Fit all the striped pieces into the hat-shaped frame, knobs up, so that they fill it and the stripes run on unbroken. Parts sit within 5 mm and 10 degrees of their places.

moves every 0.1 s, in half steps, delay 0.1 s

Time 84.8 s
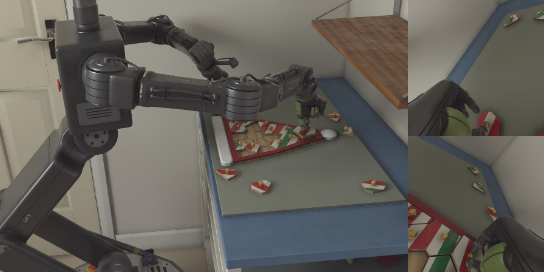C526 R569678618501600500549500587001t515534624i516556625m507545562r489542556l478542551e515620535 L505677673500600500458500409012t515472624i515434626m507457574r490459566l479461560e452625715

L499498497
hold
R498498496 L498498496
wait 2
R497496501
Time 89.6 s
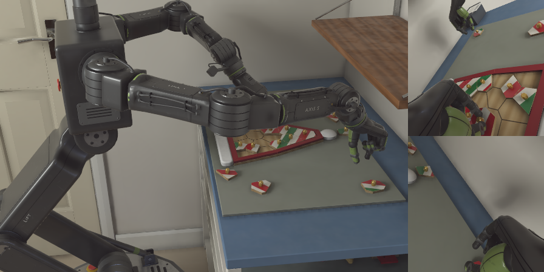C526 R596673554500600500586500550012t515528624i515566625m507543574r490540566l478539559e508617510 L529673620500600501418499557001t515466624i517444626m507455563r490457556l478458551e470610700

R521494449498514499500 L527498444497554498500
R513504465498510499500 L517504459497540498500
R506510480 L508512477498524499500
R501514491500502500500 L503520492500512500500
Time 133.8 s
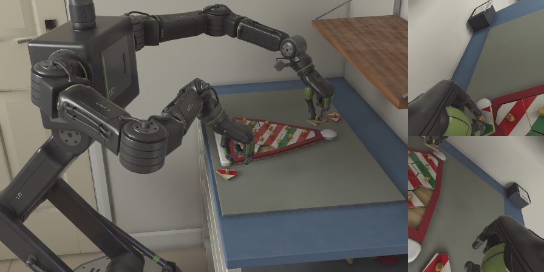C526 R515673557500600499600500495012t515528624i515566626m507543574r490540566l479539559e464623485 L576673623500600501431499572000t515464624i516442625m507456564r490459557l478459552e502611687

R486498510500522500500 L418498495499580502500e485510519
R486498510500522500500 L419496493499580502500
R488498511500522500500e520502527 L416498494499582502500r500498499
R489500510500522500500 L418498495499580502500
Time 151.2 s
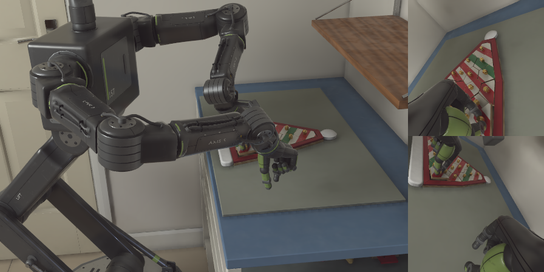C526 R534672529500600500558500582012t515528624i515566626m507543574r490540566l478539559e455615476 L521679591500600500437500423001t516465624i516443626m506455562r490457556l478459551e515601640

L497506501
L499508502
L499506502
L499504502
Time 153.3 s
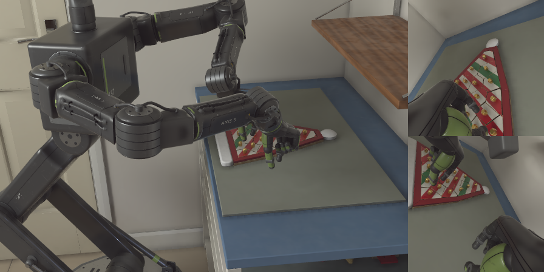C526 R538666546500600500558500582012t515528624i515566626m507543574r490540566l478539559e464612483 L525671596500600500435500424012t515473624i515433625m506458570r490460562l479461556e514596647

R514480571 L570468595r500500502l500500502e479480596
R514480571 L573468597r500500502e474484592
R515480569 L573468597m500500501r500500502l501500502e470488583
R513484568 L571472596r500500502e469492573
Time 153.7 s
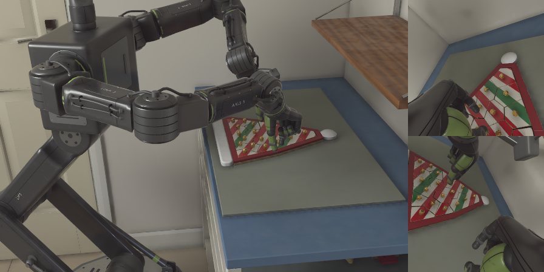C526 R541662560500600500558500582012t515528624i515566626m507543574r490540566l478539559e472609493 L537666612499600500434499424012t515473624i515434625m506457573r490460564l478461558e510591667

R512486567 L570476595
R511488560e527488551 L563480586
R510490551 L553484572
R506494535 L537490550
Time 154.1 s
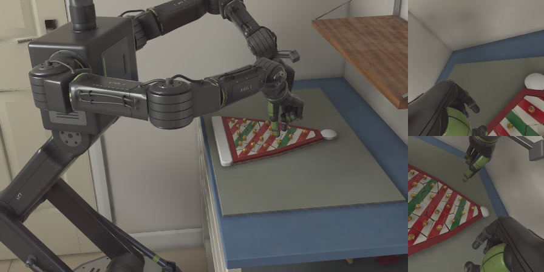C526 R545659574500600500558500582012t515528624i515566626m507543574r490540566l478539559e478607503 L553660633499600500435499424012t515473624i515434625m506457574r490460566l479461560e503591682

R502496518 L522494529
R500498507 L510496511
hold
hold
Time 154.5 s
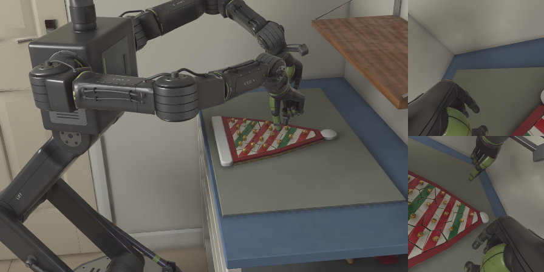C526 R547659581500600500558500582012t515528624i515566626m507543574r490540566l478539559e480606508 L561659643499600500435499424012t515473624i515434625m506457574r490460566l479461560e501592685

hold
hold
R497498498 L497498498498500499500
R496498495
hold
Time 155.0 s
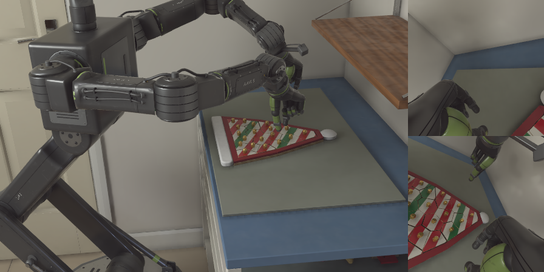C526 R547659581500600500558500582012t515528624i515566626m507543574r490540566l478539559e480606508 L561659643500600500435500424012t515473624i515434625m506457574r490460566l479461560e501592686

L498496496
hold
L497498498
hold
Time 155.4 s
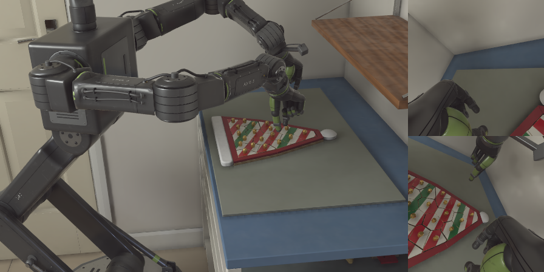C526 R547659581500600500558500582012t515528624i515566626m507543574r490540566l478539559e480607508 L561659643500600499435499424012t515473624i515434625m506457574r490460566l479461560e501592685

hold
hold
hold
hold
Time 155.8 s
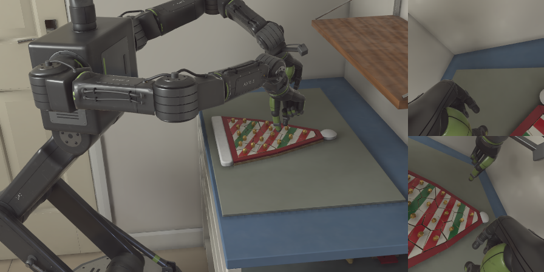C526 R547659581500600500558500582012t515528624i515566626m507543574r490540566l478539559e480607508 L561659643500600499435499424012t515473624i515434625m506457574r490460566l479461560e501592686

hold
hold
hold
hold
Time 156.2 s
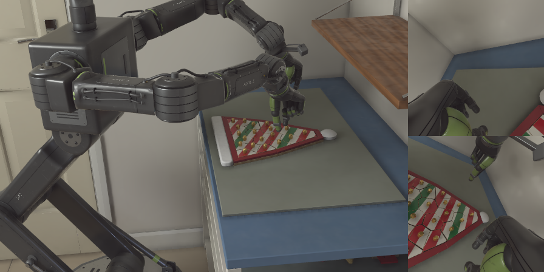C526 R547659581500600500558500582012t515528624i515566626m507543574r490540566l478539559e480607508 L561659643500600499435499424012t515473624i515434625m506457574r490460566l479461560e501592686

done
